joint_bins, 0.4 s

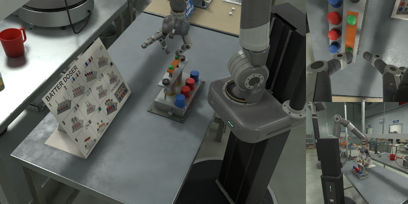R joints 15 2 -60 131 -11 55 -48, 161 -354 1037, 2 -2 -100, 72 -70 2, 23, tips 0 -22 172, 30 125 157, 0 25 178, -30 117 163. Torso joints 774. Base. Camera 858 810 2017, -34 -64 -69, -90 44 3

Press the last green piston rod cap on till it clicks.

124 114 129 126 107 138 143 60 128 125 129 128 128 128 128 128 128 128 127 129 128 128 128 128
